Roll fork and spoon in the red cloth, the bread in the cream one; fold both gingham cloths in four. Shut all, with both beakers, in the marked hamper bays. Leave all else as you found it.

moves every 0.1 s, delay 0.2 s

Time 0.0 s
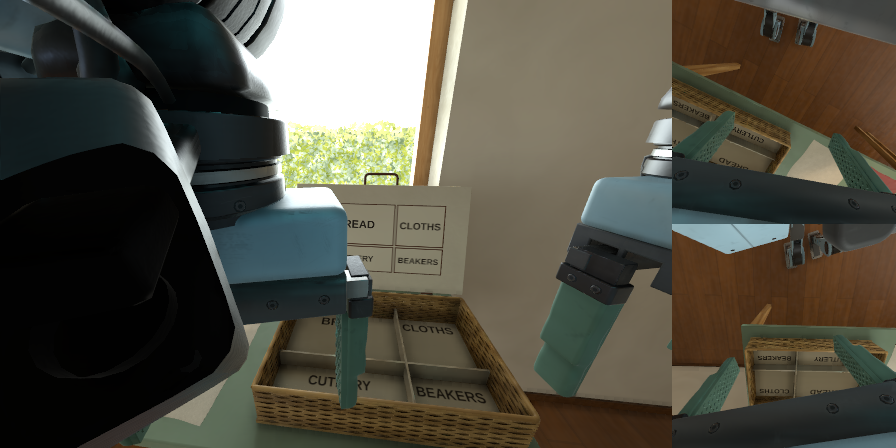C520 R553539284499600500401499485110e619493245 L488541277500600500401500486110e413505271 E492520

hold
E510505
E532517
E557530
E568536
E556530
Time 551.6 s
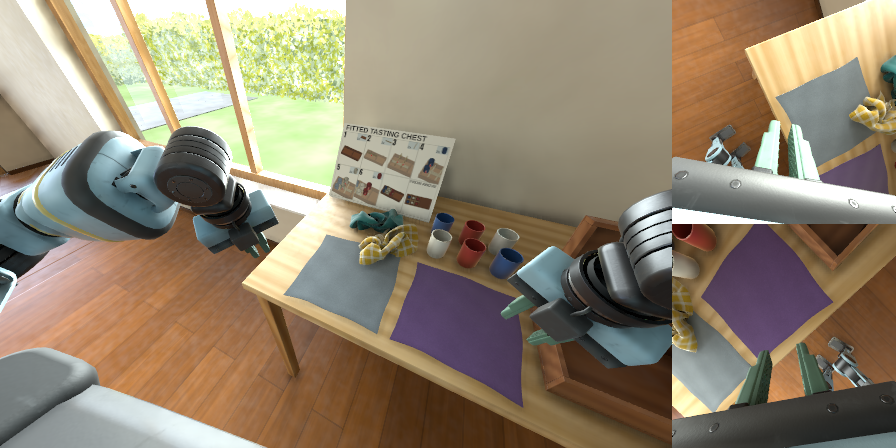C540 R568585294506597523551517416030e632547247 L464586330507596528587480545011e386555303 E514540

B501499462
B501499468
B501499474
B501499481
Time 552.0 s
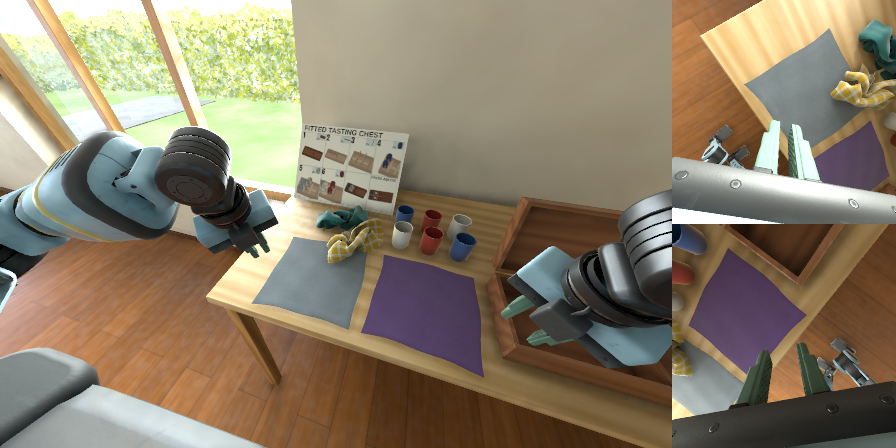C540 R568585294506597523551517416030e632547247 L464586330507596529587480545011e386555303 E514540

B500499488
hold
hold
hold
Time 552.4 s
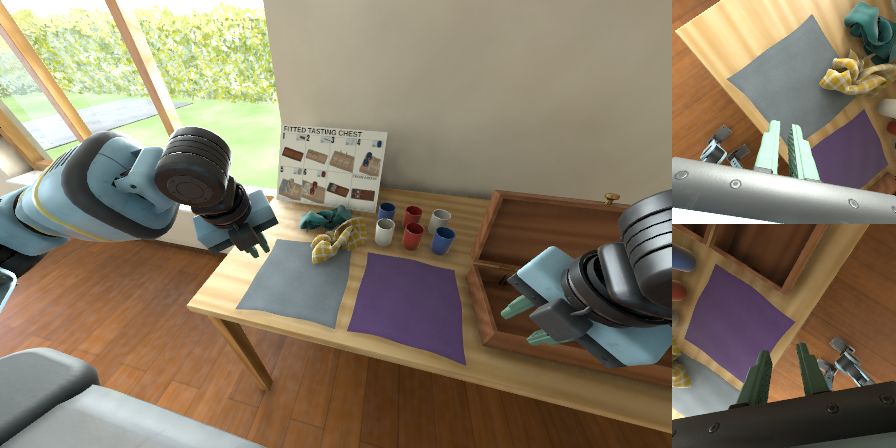C540 R568585294506597523551517416030e632547246 L464586330507596529587480545011e387555304 E514540

hold
hold
hold
L504504507500502501540
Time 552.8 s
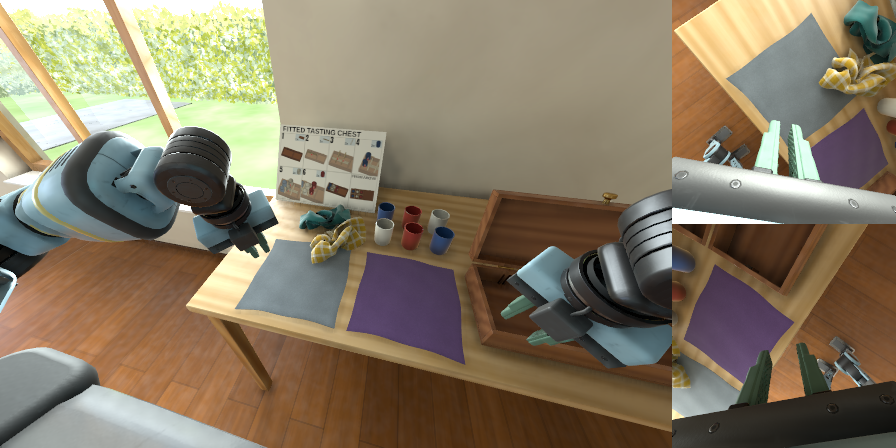C540 R568585294506597523551517416030e632547247 L464586330507596529587480545011e387555303 E514540

L508509514500503501540
L513514522499505502540
L516517527499507502540
L518519529500507502500
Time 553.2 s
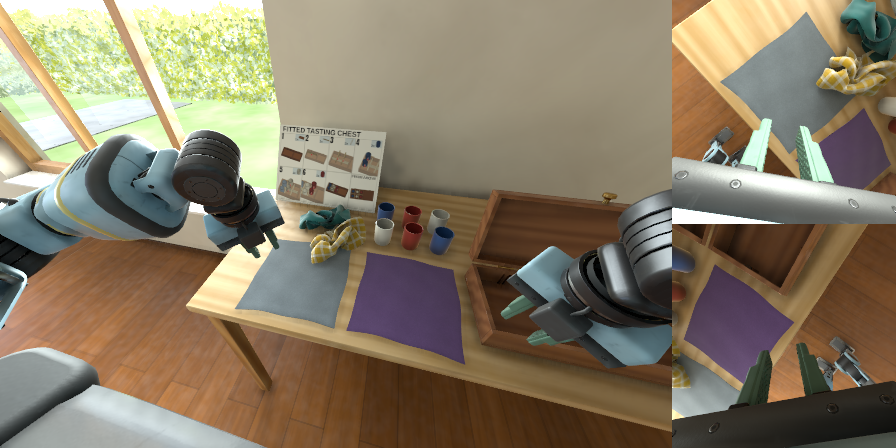C540 R568585294506597523551517416030e632547247 L466588334507596528589481543037e389556305 E514540

L517518529500507502500
L517518529500507502500
L517518529500507503500
L518518529500507503500
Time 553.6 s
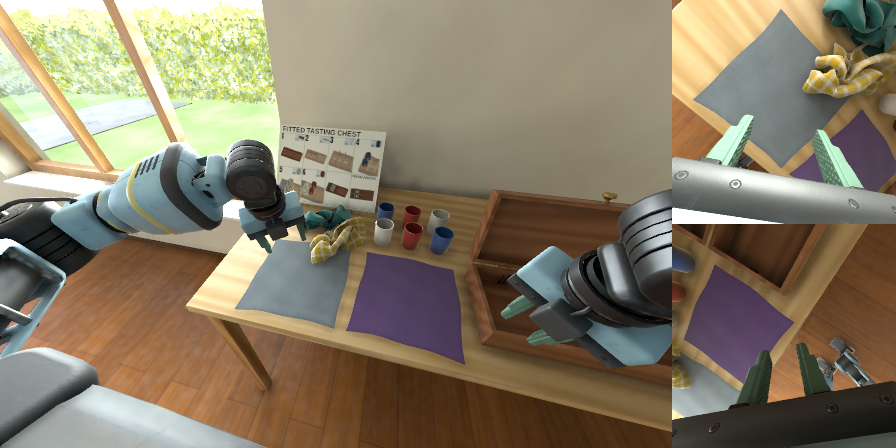C540 R568585294506597523551517416030e632547247 L474596347507596526593485533070e397559310 E514540

L517517528500507502500
L514514523500506501500
L510511518500504501500
L505506510500502501500
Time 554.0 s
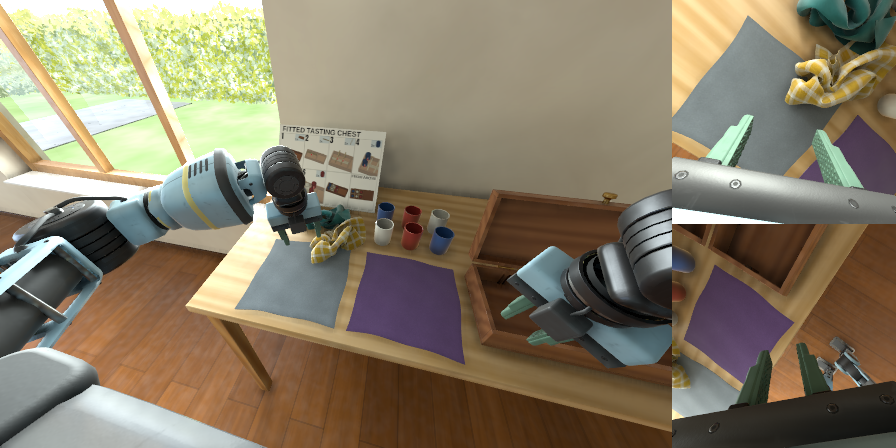C540 R568585294506597523551517416030e632547247 L481603359506597524597489523070e407562314 E514540

hold
hold
hold
L501502501500503500510
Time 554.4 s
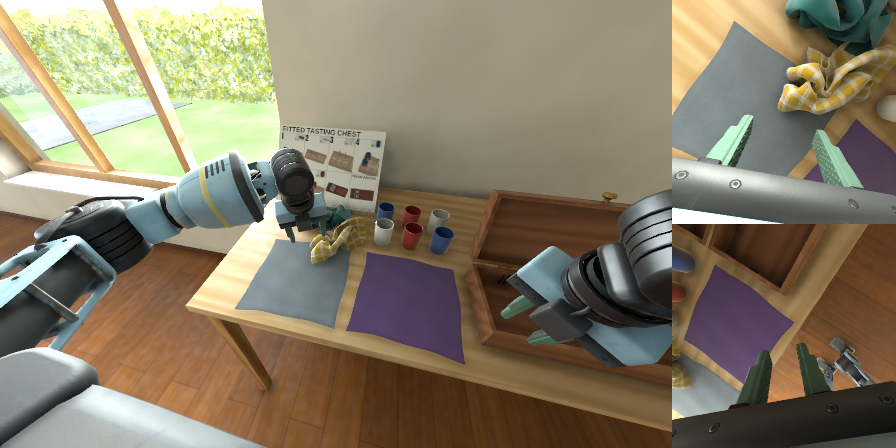C540 R568585294506597523551517416030e632547247 L483605363505597524597490520070e412563315 E514540

L502504502501507501500
L503507502501511503500
L503508503501513503500e502498501
L503508503501513503500
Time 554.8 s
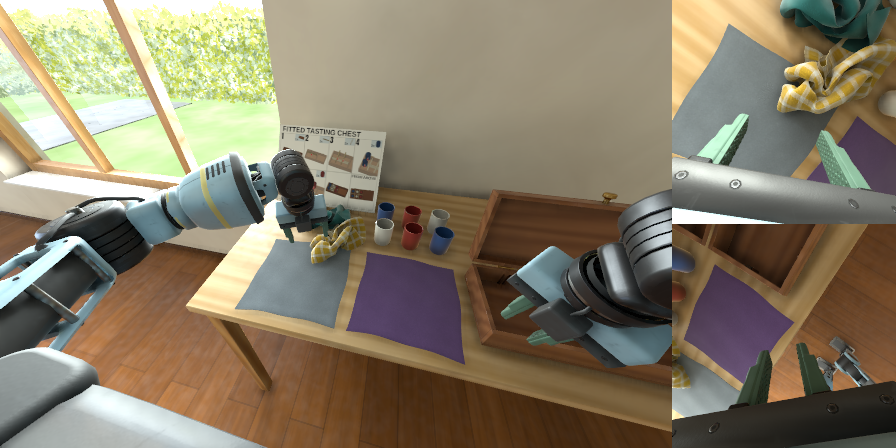C540 R568585294506597523551517416030e632547247 L484606363506597524598490516080e412563315 E514540

L503508503501513503500
L503509503500514504500
L503509504500514504500
L503508504501514503500
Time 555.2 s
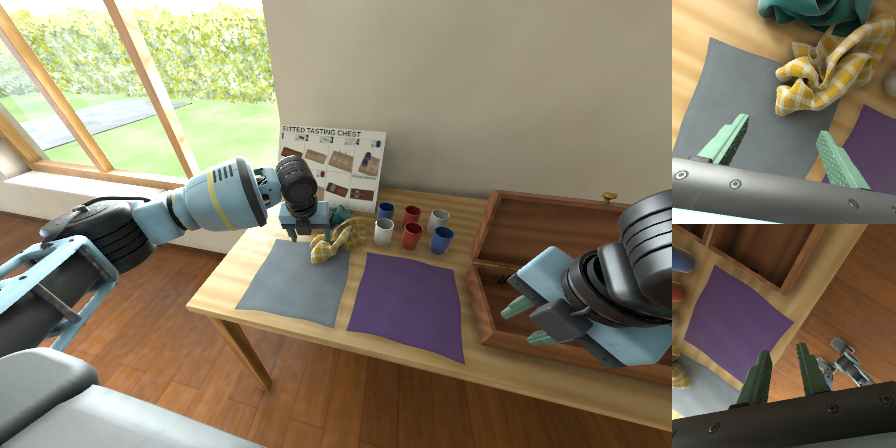C540 R568585294506597523551517416030e632547247 L485610365506597524600496494080e413563316 E514540

L503508503501514503500
L503508503501514503500
L503508503501513503500
L502507503501511503500
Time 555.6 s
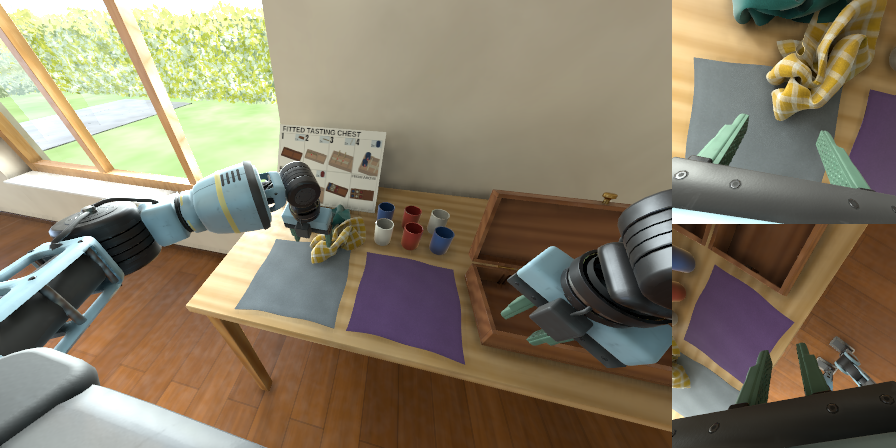C540 R568585294506597523551517416030e632547247 L486614366506597524596501473080e415564316 E514540

L502505502501508502500
L501503501500504501500
hold
hold
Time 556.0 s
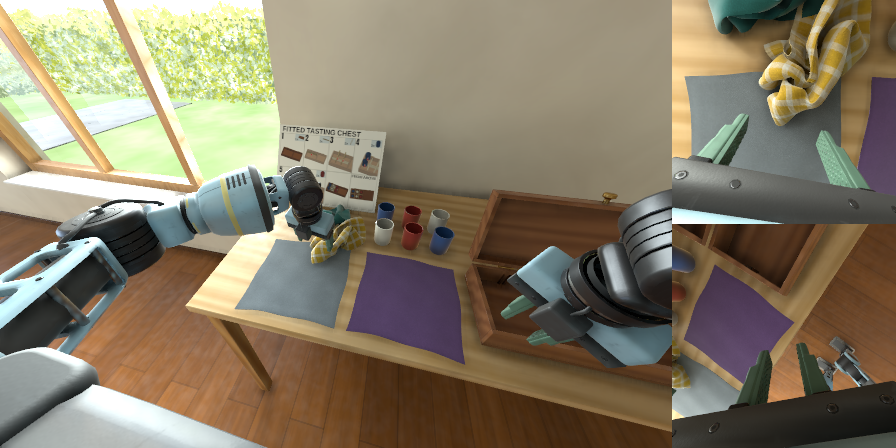C540 R568585294506597523551517416030e632547247 L487617367506597525591505459080e416565316 E514540

hold
L500501500
L500503501
L500505501
L500505501
L500505501
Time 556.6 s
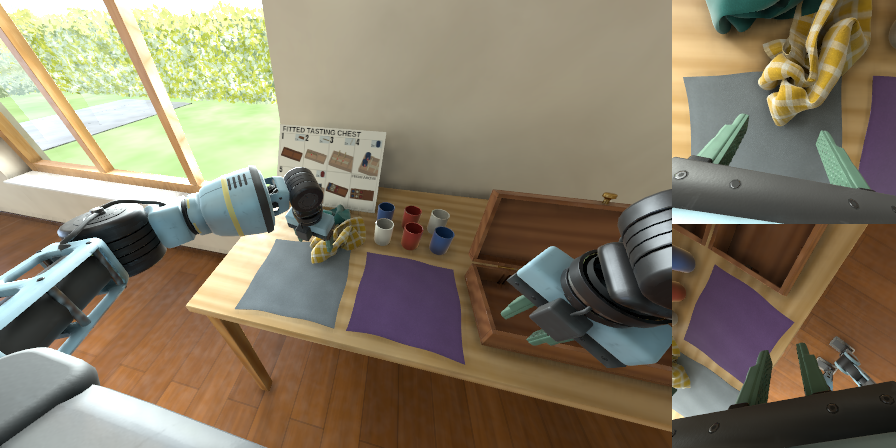C540 R568585294506597523551517416030e632547247 L487617367506597524591505459080e416565317 E514540

L501506501
L501506501
L500506501
L500506501
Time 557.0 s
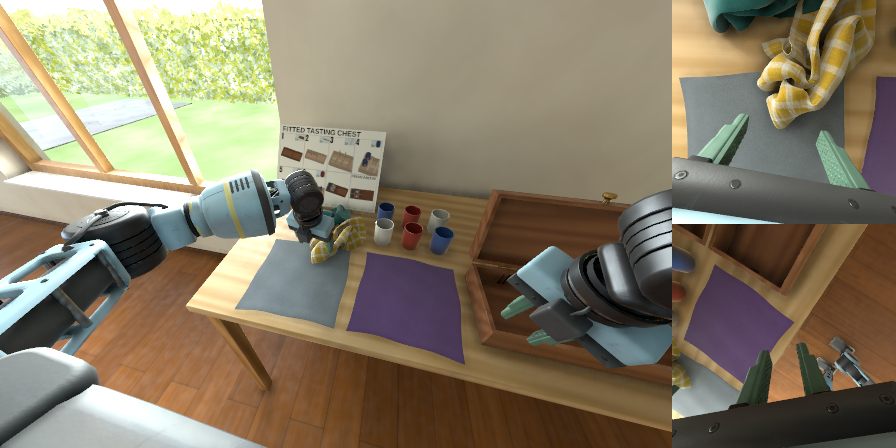C540 R568585294506597523551517416030e632547247 L488620368506597524591505459080e417566316 E514540

L500506501
L501505501
L501505501
L500505501
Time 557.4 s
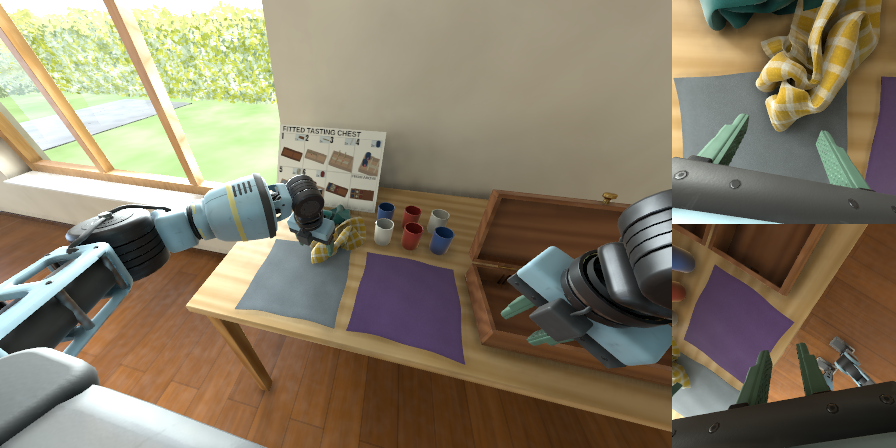C540 R568585294506597523551517416030e632547247 L488622368506597524591505459080e417567316 E514540

L500506501
L500506501
L501505501
L500505502
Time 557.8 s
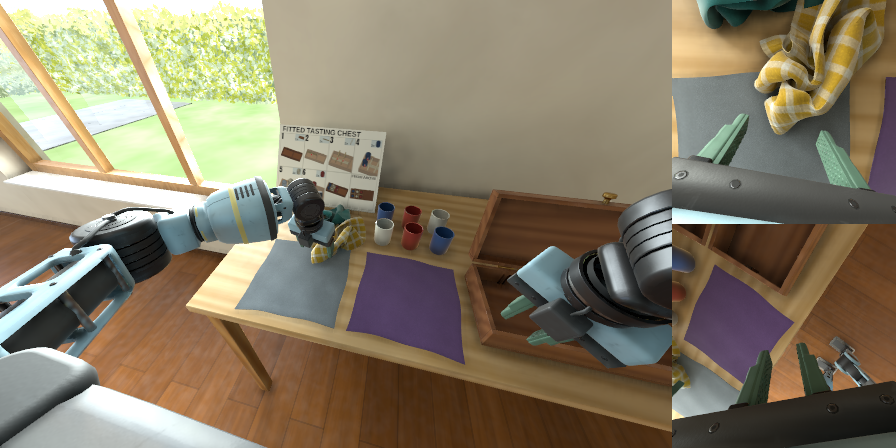C540 R568585294506597523551517416030e632547247 L488625369506597524591505459080e418568316 E514540

L500506501
L500506501
L500506501
L500505501
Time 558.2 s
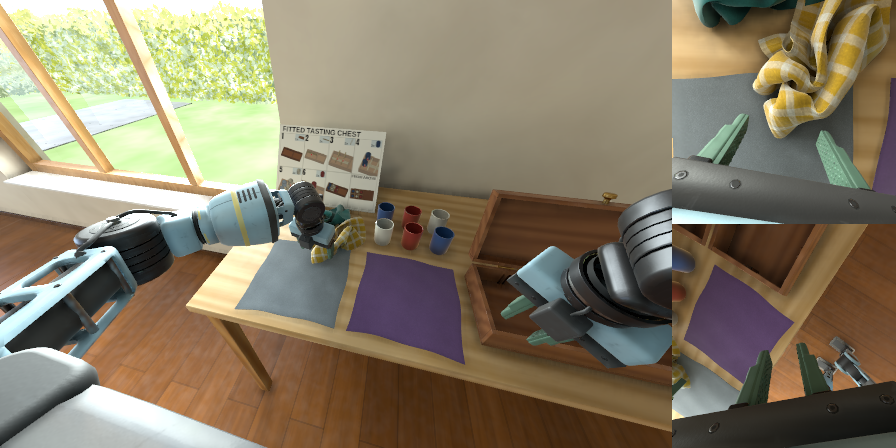C540 R568585294506597523551517416030e632547247 L488627369506597524591505459080e418569316 E514540

L500505501
L501505501
L501506501
L500505501
